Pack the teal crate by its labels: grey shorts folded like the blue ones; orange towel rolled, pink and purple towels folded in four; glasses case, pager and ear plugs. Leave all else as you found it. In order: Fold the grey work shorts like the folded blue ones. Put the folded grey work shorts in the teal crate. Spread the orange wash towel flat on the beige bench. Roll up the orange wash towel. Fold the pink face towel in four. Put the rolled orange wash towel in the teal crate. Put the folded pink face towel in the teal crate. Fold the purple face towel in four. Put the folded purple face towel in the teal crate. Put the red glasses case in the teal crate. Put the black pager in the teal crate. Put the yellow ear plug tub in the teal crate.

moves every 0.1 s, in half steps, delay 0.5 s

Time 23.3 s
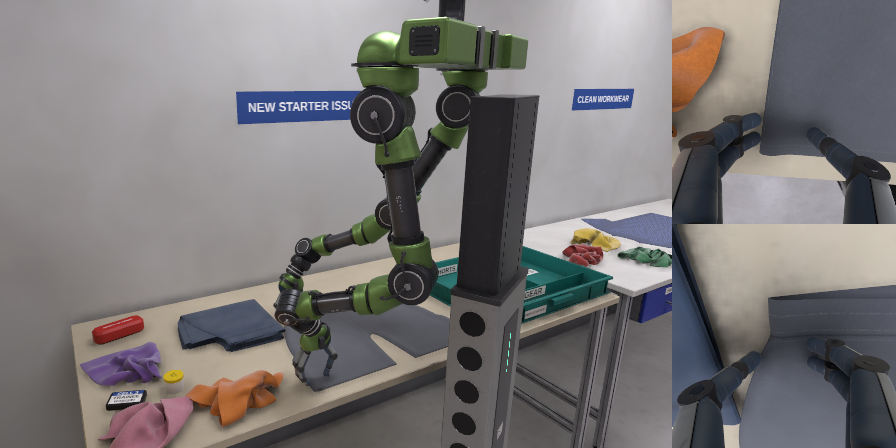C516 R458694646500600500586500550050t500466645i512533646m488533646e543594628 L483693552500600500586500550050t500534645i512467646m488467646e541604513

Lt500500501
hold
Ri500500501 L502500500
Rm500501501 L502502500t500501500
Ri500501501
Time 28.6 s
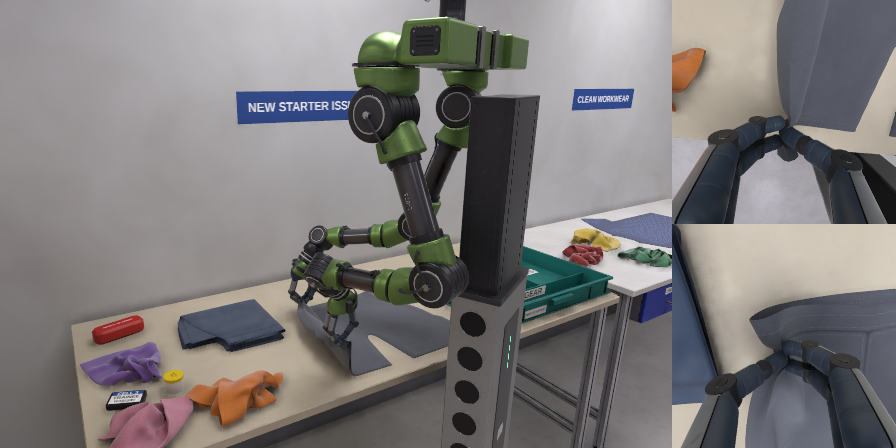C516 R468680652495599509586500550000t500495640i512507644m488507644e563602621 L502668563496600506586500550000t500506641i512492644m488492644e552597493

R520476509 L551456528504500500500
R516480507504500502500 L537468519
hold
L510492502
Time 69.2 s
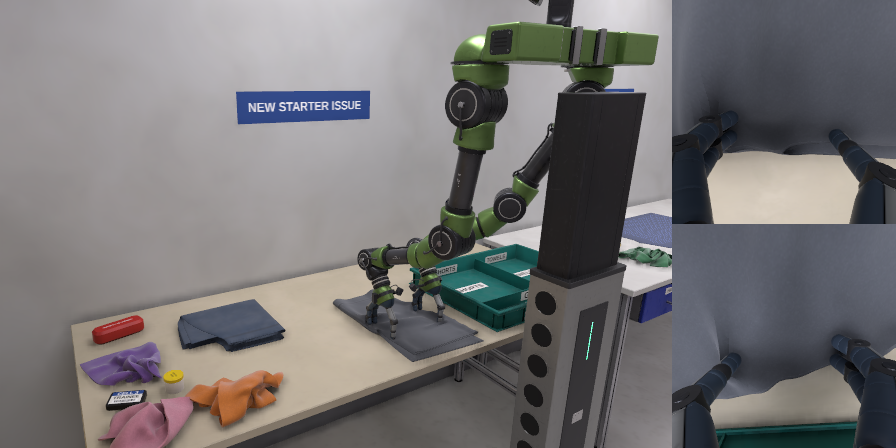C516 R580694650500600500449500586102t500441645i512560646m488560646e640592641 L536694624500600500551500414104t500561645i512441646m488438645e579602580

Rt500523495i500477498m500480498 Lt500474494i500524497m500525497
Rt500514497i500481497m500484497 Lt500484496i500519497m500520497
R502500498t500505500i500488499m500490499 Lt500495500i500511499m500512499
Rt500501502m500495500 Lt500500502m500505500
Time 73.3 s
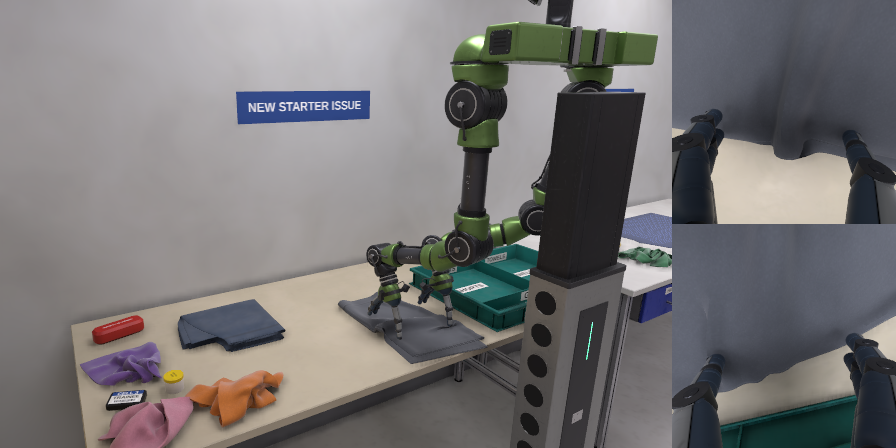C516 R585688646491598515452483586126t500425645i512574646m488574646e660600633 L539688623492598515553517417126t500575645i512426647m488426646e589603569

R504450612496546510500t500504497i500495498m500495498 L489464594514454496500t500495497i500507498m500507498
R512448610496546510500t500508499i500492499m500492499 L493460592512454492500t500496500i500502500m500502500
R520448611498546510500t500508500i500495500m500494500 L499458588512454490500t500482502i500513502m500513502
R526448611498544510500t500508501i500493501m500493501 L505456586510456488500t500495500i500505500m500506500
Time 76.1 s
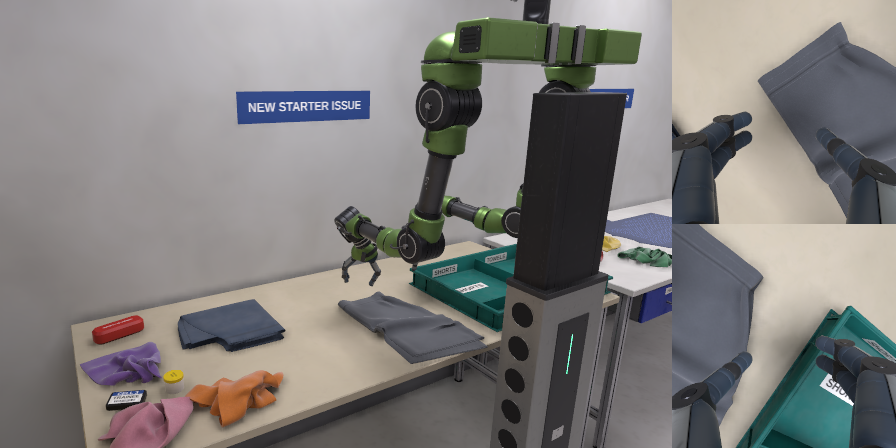C516 R571657683487597523534483592070t500456645i512542646m488543646e646601625 L515662649487597522598516486070t500544645i512457647m488457647e555601569

B498514500
hold
hold
hold
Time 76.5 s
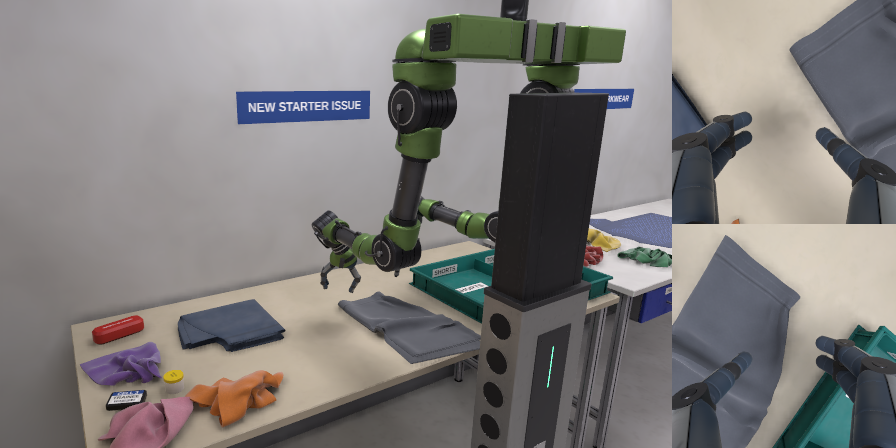C516 R553657668487597523534483592070t500456645i512542646m488543646e625601609 L496662635487597523598516486070t500544645i512457647m488457647e534601553

R500498498
hold
hold
hold
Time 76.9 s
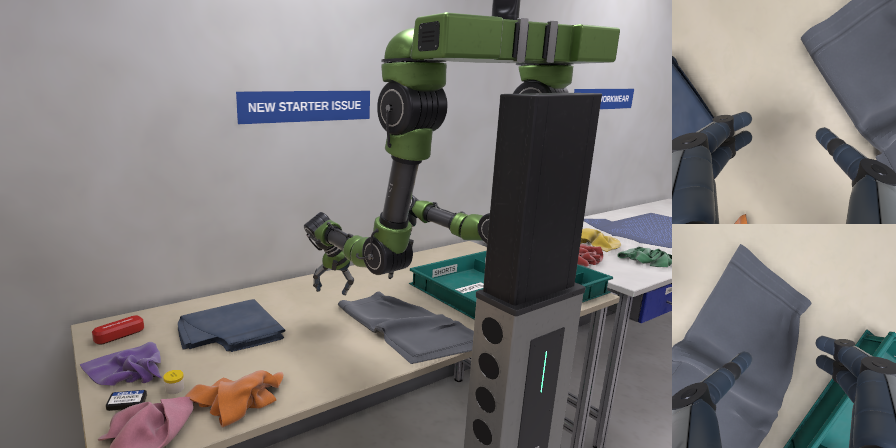C516 R550657666487597523534483592070t500456645i512542646m488543646e623601606 L494662633487597522598516486070t500544645i512457647m488457647e531601550

hold
hold
hold
R502504498 L502504498
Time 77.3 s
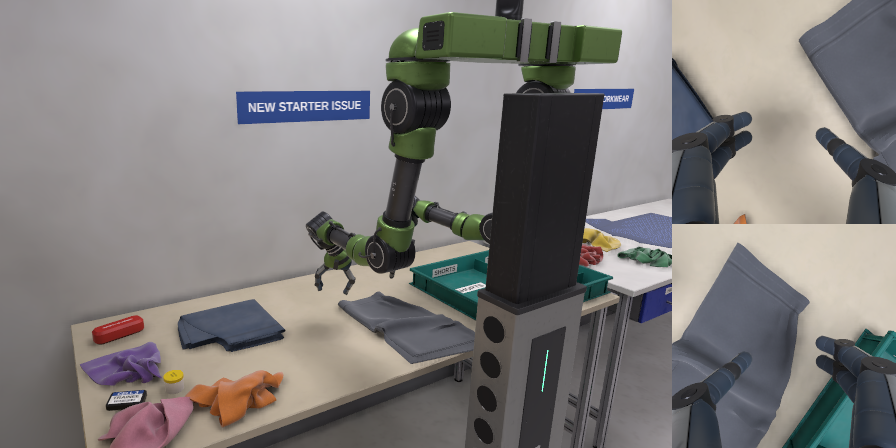C516 R551657667487597522534483592070t500456645i512542646m488543646e623600607 L495662633487597522598517486070t500544645i512457647m488457647e532601551

R500516498e498518502 L502516498e498518502
R500534498e498536502 L500536496e498536502
R502552498e498550502 L500552498e498550502
R502558498e498554502 L500558498e498554502
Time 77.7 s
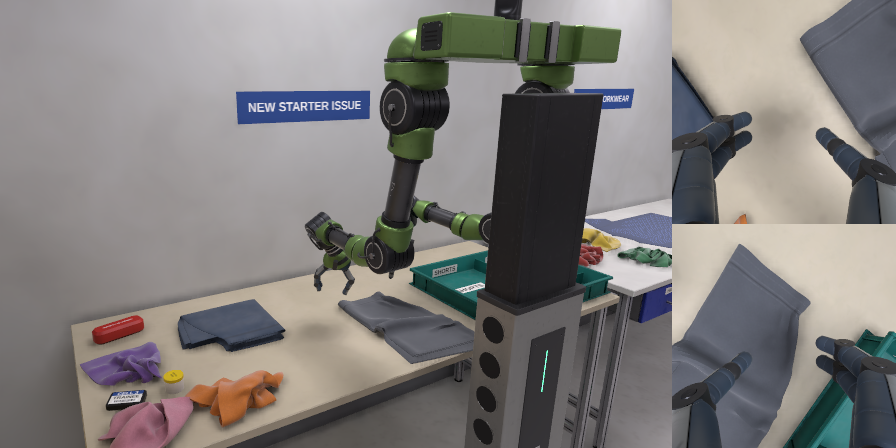C516 R550657666487597522534483592070t500456645i512542646m488543646e623600606 L494662633487597522598517486070t500544645i512457647m488457647e532601550

R502556498e498554502 L502556500e498554502
R502544498e498550502 L502542500e500550502
L502524498
hold
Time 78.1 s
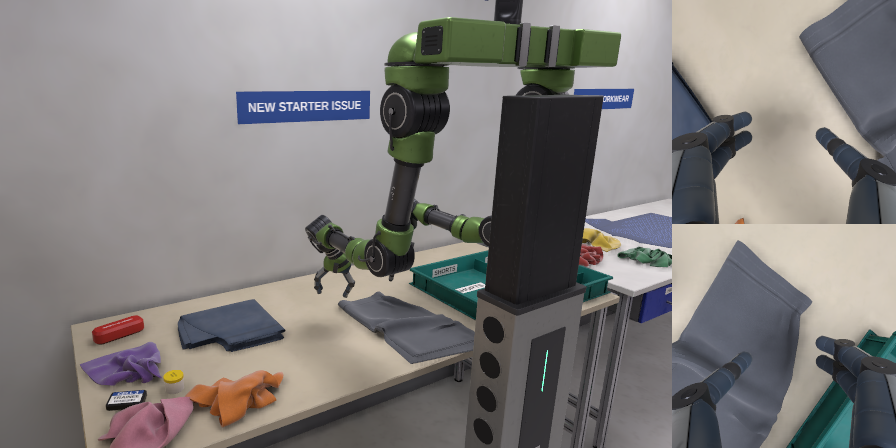C516 R550661666487597522534483592070t500456645i512542646m488543646e623603607 L494666633487597522598517486070t500544645i512457647m488457647e532603550

hold
hold
R492508514496512500500t500502500i500499500m500499500 L501504522498488498500t500498500i500502500m500501500
R481516531494524500500t500504500i500497500m500497500 L499510544498476496500t500495500i500503500m500503500
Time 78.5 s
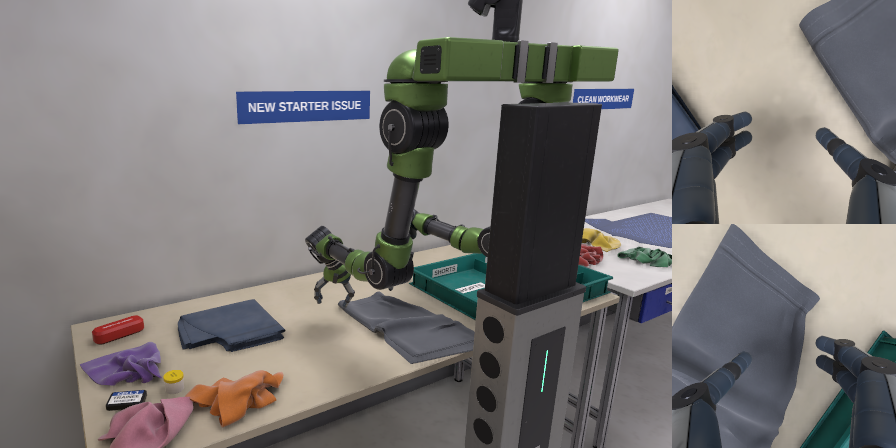C516 R550670666487597522534483592070t500456645i512542646m488543646e623613606 L494675633487597522598517486070t500544645i512457647m488457647e532613550

R475520543490534500500t500503500 L500512562496466494500t500497500
R472522547490540500500t500508500i500494500m500494500 L500512568496460492500t500492499i500507499m500507499
R475520545488540500500t500502500i500497500m500497500 L504510566494460490500t500498500i500503500m500503500
R475518543488542502500t500507499i500494500m500494500 L510508566494460490500t500492500i500506500m500506500
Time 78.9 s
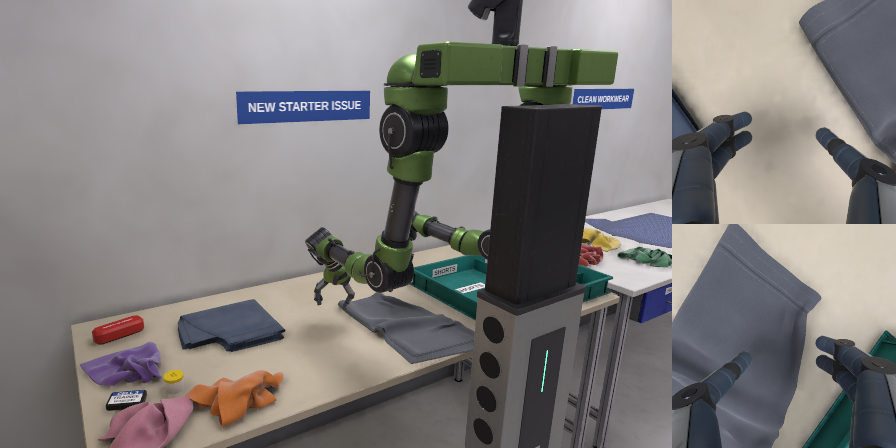C516 R550670667487597522536484592069t500456645i512542646m488543646e622613607 L494675633487597522598516487070t500544645i512457647m488457647e531614551

R477514541488542502500t500501500i500499500m500498500 L514506564494460490500t500500501i500501500m500501500
R477514541488542502500t500501500i500498500m500497500 L516504565496458488500t500499500i500502500m500502500
R479512541486540500500m500499500 L520502563496458488500
R479512541486540500500t500502500i500497500m500497500 L522500563494458486500t500498500i500503500m500503500
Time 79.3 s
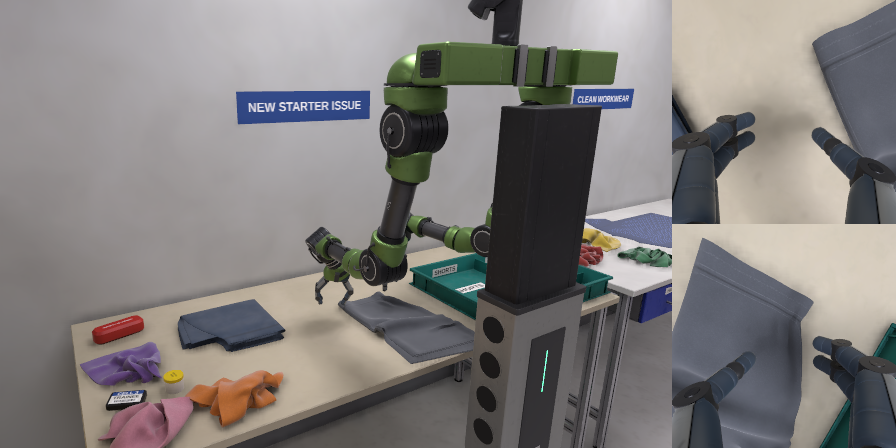C516 R546674673491598519551488585060t500462645i512538646m488539646e618612612 L494677643486598517599513504059t500538645i512462646m488462646e528612557

R481510539486542500500t500506500i500496500m500496500 L526498563495458484500t500495499i500504500m500503500
R481508535486540502500t500502500i500498500m500498500 L526496559495460484500t500499500i500502500m500502500
R487504524490528502500t500507499i500495499m500494499 L521494541496472488500
Rt500498500i500500501m500501500
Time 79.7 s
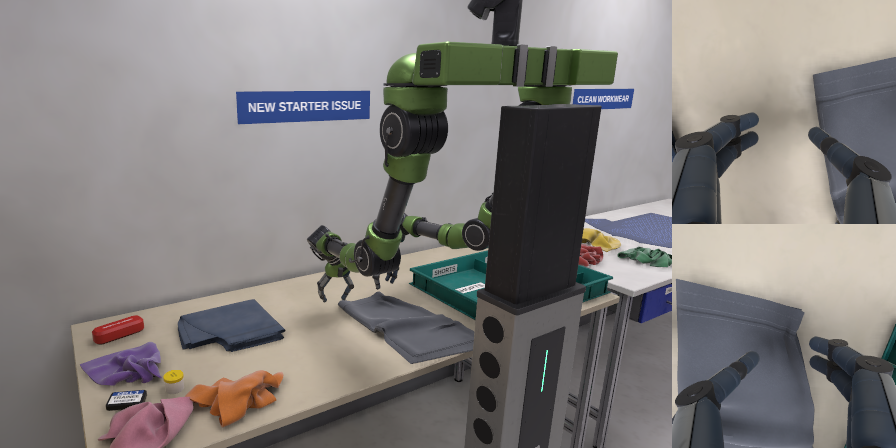C516 R542677680495599513569494572054t500464645i512536646m488535646e613609618 L496679653489599511596508526054t500536646i512465646m488465646e525609566

Ri500501500m500501500
R502498498500502500500 L502498500500498500500
Ri500501500
hold
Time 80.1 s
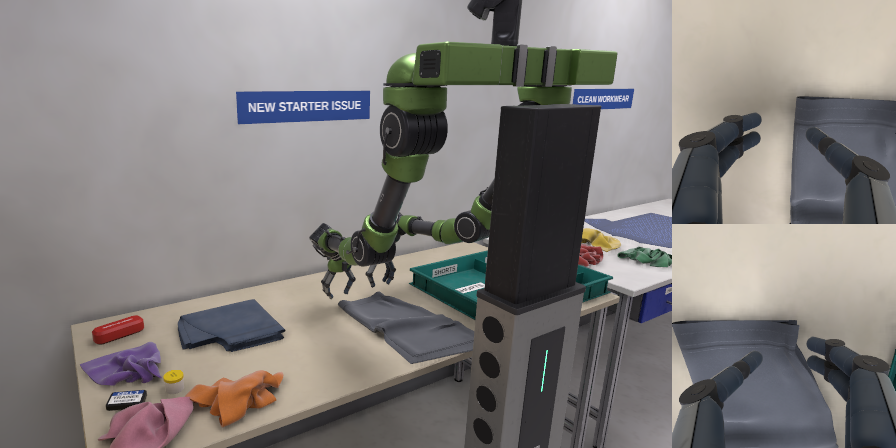C516 R539679687497600505585499553047t500468645i512532646m488532646e608604627 L500679664496600505587501549049t500534645i512467647m488467646e523605575

hold
hold
hold
L500498496
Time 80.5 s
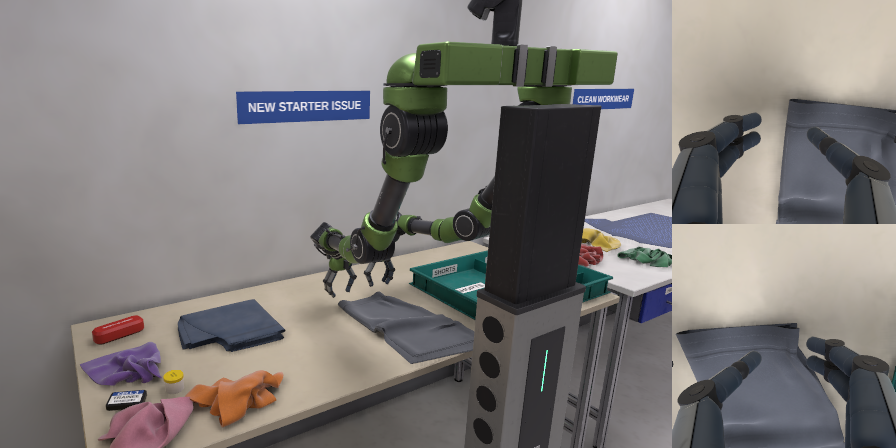C516 R538679687497600504586500551049t500466645i512533646m488532646e608604627 L501679665497600505586500551050t500534645i512467647m488467646e523604576

hold
hold
L500498498
hold
hold
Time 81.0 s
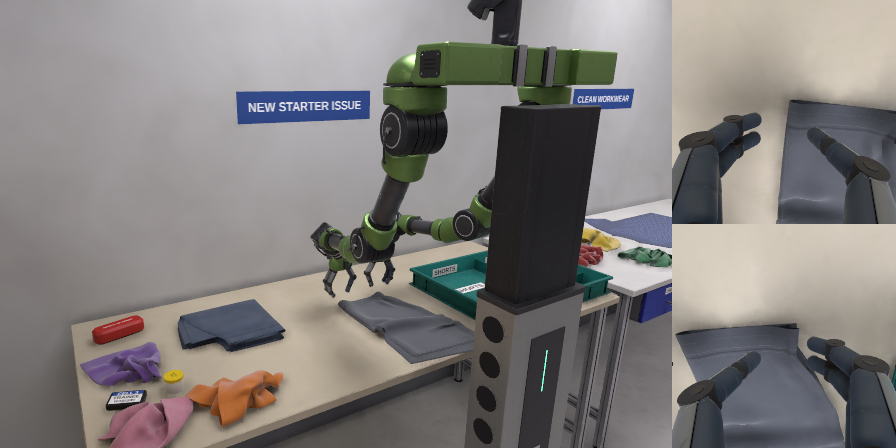C516 R538679687497600505586500551050t500466645i512533647m488532646e608604627 L501679665497600504586500551050t500534645i512467647m488467646e523604576

R504522498496500502500t500501500i500499500 L514522504500500496500t500499500
R506546496492500504500 L526546509500500490500
R508566496488500506500t500504500i500497500m500497500 L538566511498500486500t500496500i500503500m500503500
R508568496488500506500t500501500i500499500m500499500 L538570513498500486500t500499500i500501500m500501500
R506556496490500504500 L530556509
R504538496t500499500m500501500 L518536505t500501500
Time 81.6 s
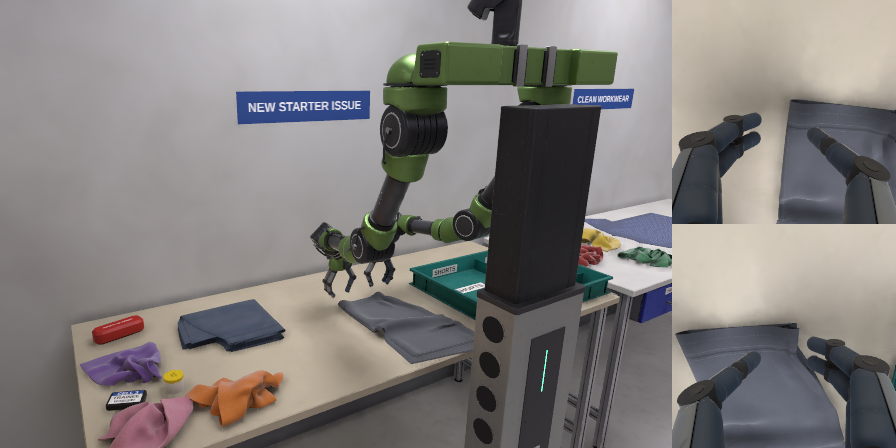C516 R538679687497600505586500551050t500466645i512533647m488532646e608604627 L501679665497600504586500551050t500534645i512467647m488467646e523604576

R502522496 L508522498t500501500
R502516494 L504516496
R502512496 L502514496
R502514496t500502500i500498500m500498500 L502514498t500498500i500502500m500503500
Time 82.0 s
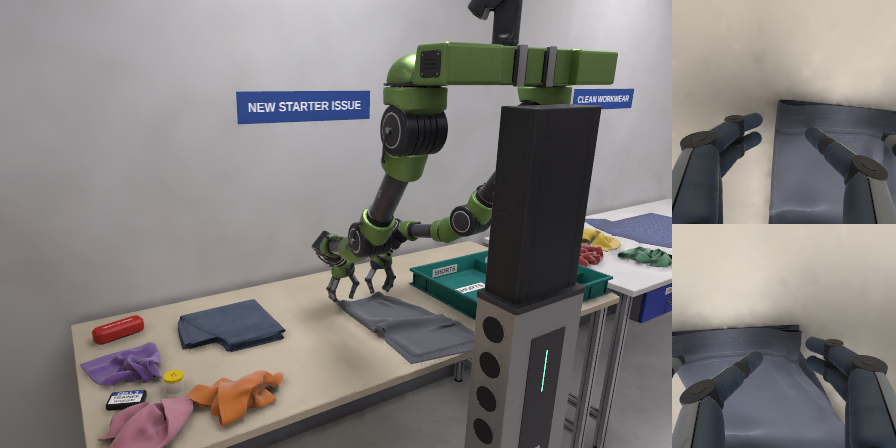C516 R539689687495600498586505551046t500468645i512531647m488531646e605600634 L506689667504600503586495551046t500532645i512469647m488468646e520599584

R500510498t500505499i500496499m500496499 Lt500494499i500504499m500504499
R500506496t500503500i500497500m500497500 L504506498t500497500i500503500m500503500
R498506496t500505500i500496500m500497500 L504506498t500493499i500505499m500505499
R498506496t500515496i500489498m500490498 L504506498t500480494i500514497m500514497
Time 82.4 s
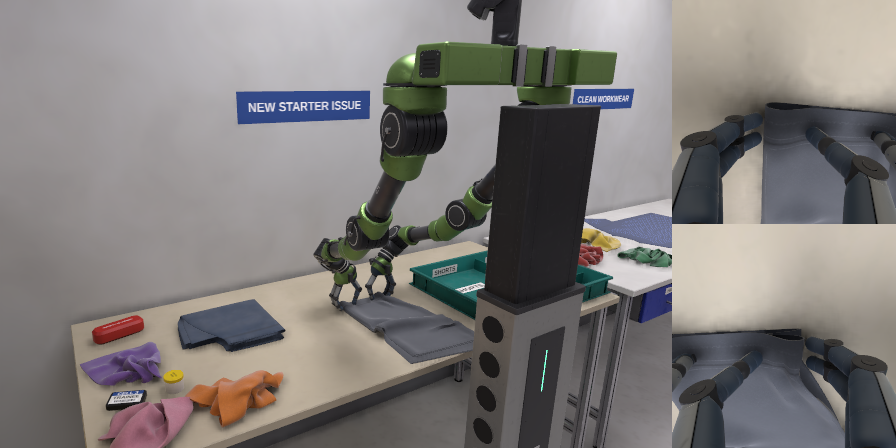C516 R539694687494600496586507551047t500467645i512532647m488532646e603597636 L507694667505600504586494551047t500533645i512469647m488468646e519597586

R498506494t500527490i500479494m500480494 L504506498t500468487i500524492m500524492
Rt500534485i500474491m500475491 L504504498t500467486i500524492m500524492
R500504496t500529487i500479492m500479493 L504502498t500475489i500519494m500519494
R498500494t500518492i500485495m500485495 L504498500t500486495i500512497m500512497
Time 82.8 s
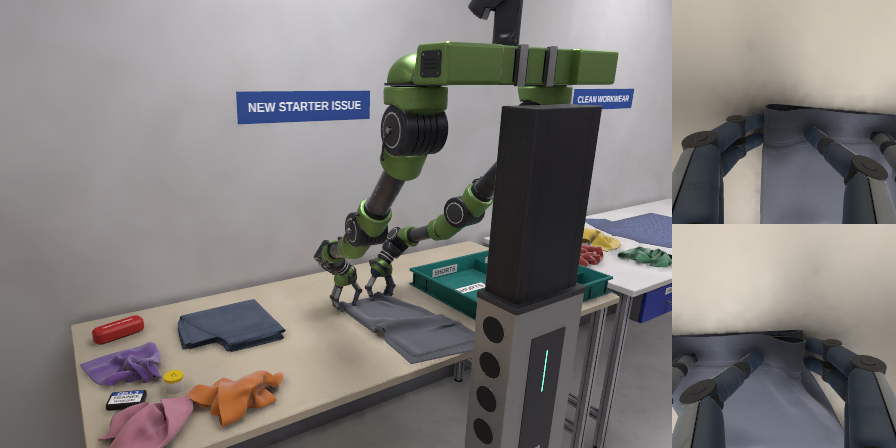C516 R539694686494600496586507551043t500469645i512529646m488529646e602596638 L508694668506600504586493551043t500531645i512471646m488471646e519596588

Rt500513496i500490497m500489497 L506500498500500500500t500488496i500511497m500511497
R498500494t500514495i500488497m500487497 Lt500486495i500512496m500512496
R498502494t500515494i500487496m500487496 L506500498i500513495
R498502494500500500500t500516492i500485494m500484494 L506502500t500484492i500516494m500516494
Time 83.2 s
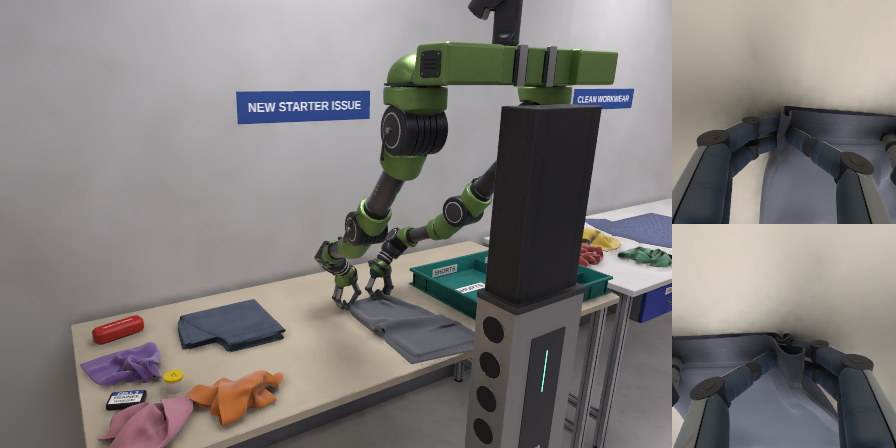C516 R538695686494600496586507551000t500493637i512509641m488510641e601596638 L508695668506600504586493551001t500508637i512490641m488489641e519596589

R496504492t500518491i500484493m500483493 L506502500t500481490i500518492m500518493
Rt500519489i500483492m500482492 L508502500t500481489i500519491m500519492
R496504492i500482492 Lt500480489i500519491m500519491
R496504492t500519489m500481492 L508502498
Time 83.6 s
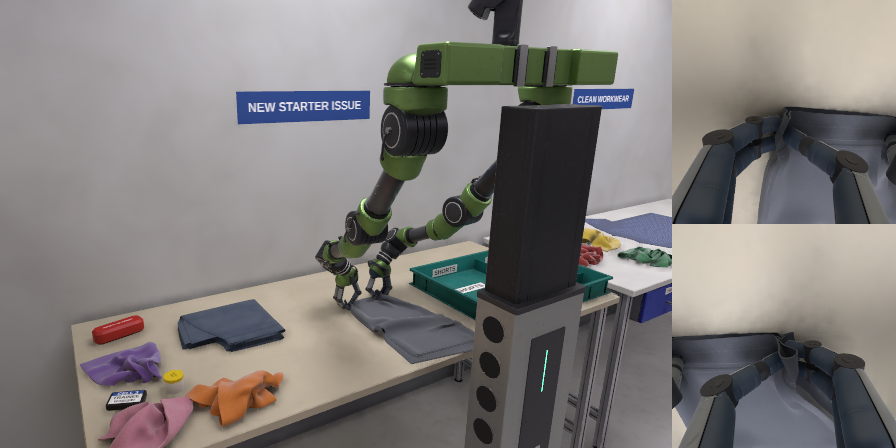C516 R538695686494600497586507551000t500494639i512509642m488510642e601595638 L509695669506600504586493551001t500507639i512490643m488489643e519595589

L508502498
R498504492i500482491 L508502498i500520491m500520491
Rt500520488m500481491
R500506492
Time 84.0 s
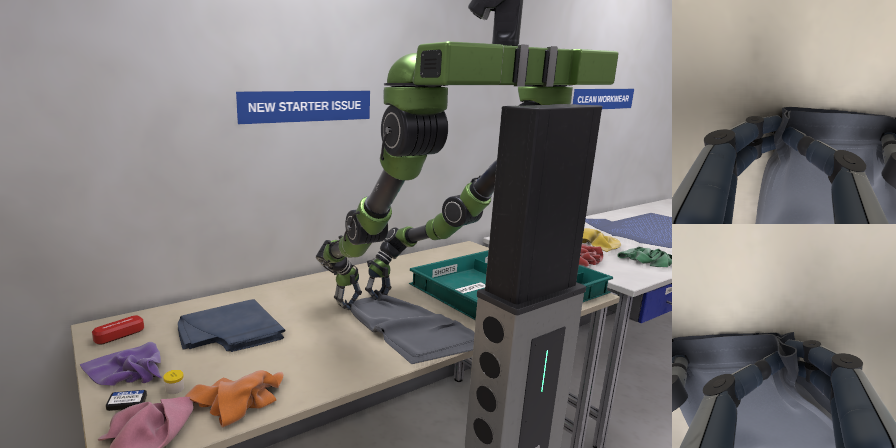C516 R537695686494600497586507551000t500494640i512509643m488510643e601595638 L510695669506600504586493551000t500507640i512490644m488490644e519595590

Ri500481491 Lt500480488
Li500520490
Lt500479488
hold
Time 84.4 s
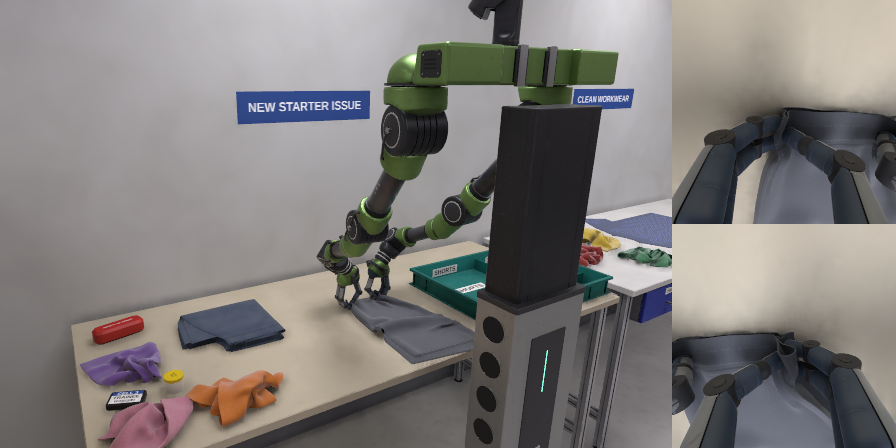C516 R536695685494600497586507551000t500494640i512508643m488509644e600595638 L510695669506600504586493551000t500506640i512490644m488490644e519595590

hold
R502492496504500502500 L502490498504500502500
R502478496510500506500 L502476498508500504500
R502464498514500508500 L500462498512500508500
R502454498516500509500t500520488m500482491 L500454498516500509500
R502450498516500509500 L500452496516500509500
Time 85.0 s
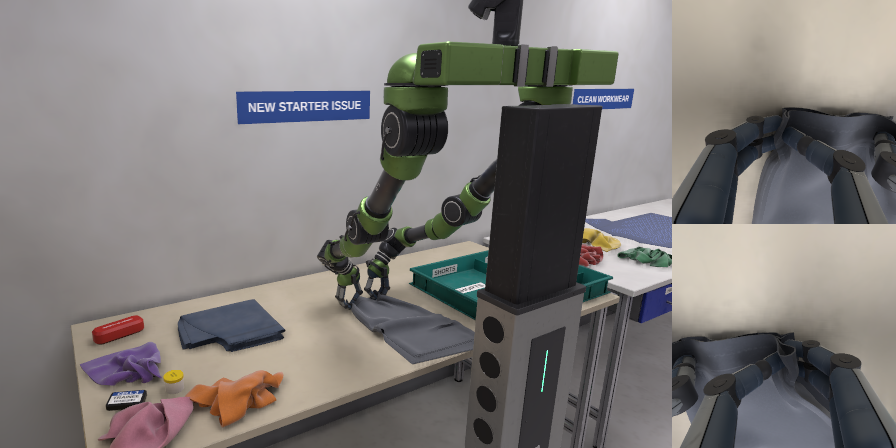C516 R536695685494600497586507551000t500495640i512508644m488509644e600595638 L510695670506600504586493551000t500506640i512490644m488490644e520595590

R502452498514500508500 L500452498516500509500m500520490
R500454502516500509500 L498454500516500509500
R500454502516500509500 L498454500514500508500
R500456502516500509500 L498454500514500508500
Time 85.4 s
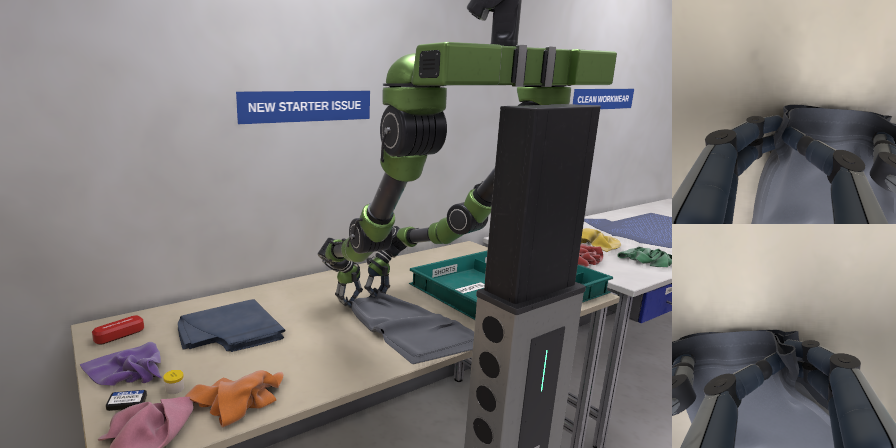C516 R536691685491600503586507551000t500495640i512508644m488507643e606602630 L510691670502600509586493550000t500506640i512490644m488490644e523602582

R500456500514500508500 L498456500514500508500
R500468500510500506500 L500468498512500506500
hold
hold
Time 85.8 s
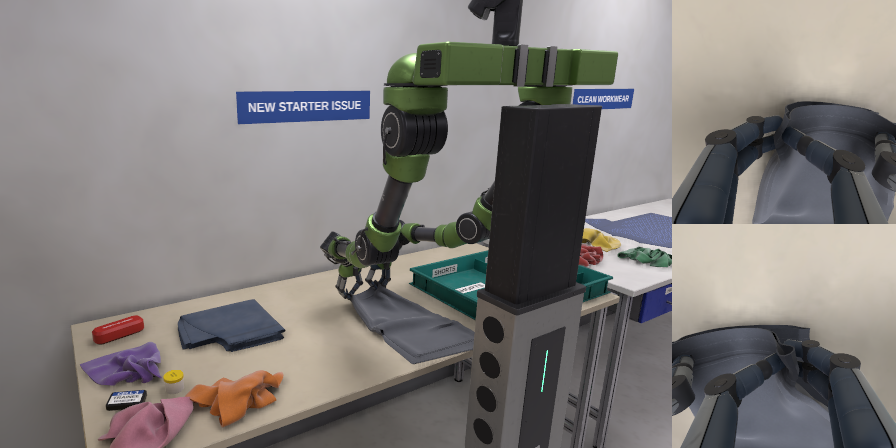C516 R536683686486598511585506552000t500495640i512508644m488507643e611606623 L510683670498598518586493550000t500506640i512490644m488490644e526606574

hold
L500498500
R502498498
hold
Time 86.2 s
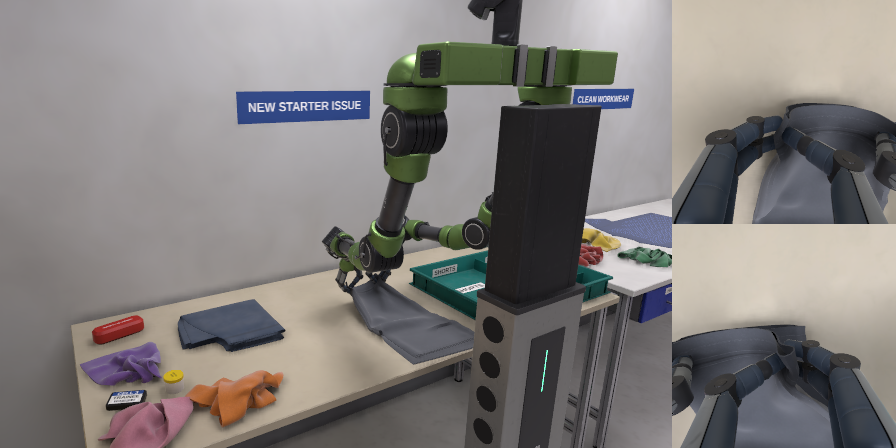C516 R536678686482597517585506552000t500496640i512508644m488507643e614608619 L510678670494597524587493549000t500506640i512490644m488490644e528608569

hold
hold
R500514500494500498500 L500514498494500498500
R500530500488500494500 L500530500488500494500
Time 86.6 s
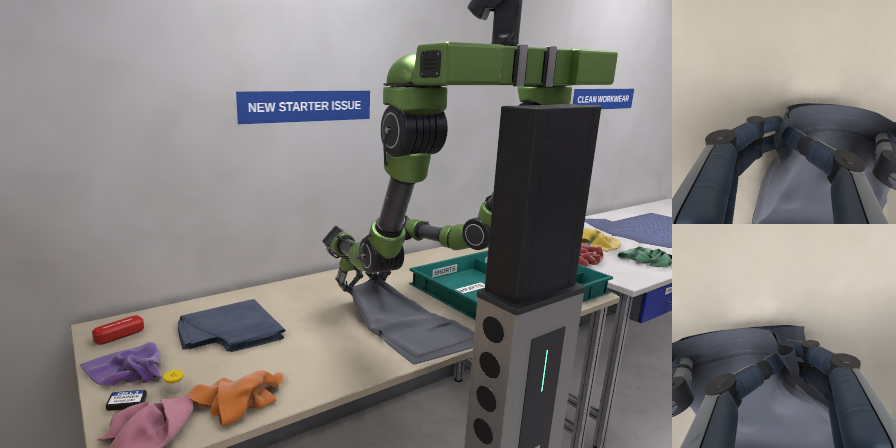C516 R535677686482597517585506552000t500496640i512508644m488507643e614609619 L509677671494597525587493549000t500506640i512490644m488490644e528609569

R500540502484500491500 L500542502484500491500
R500544502482500489500 L498546502482500489500
R500546502482500489500 L500548500482500489500
R500546500482500489500 L500548500480500489500
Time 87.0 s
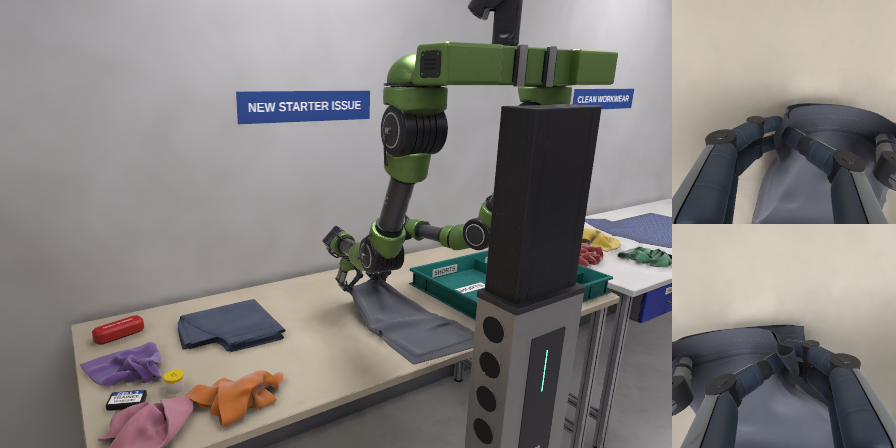C516 R536678686482597517585507552000t500496640i512508644m488507643e614608620 L509678670494597524587493549000t500506640i512490644m488490644e528608569

R500546498482500489500 L500548498480500489500
R502542498482500489500t500519489 L500544498482500489500
R504526498t500513494i500487494m500489495 L502530498488500492500
R508508500492500496500t500497502i500501500m500501500
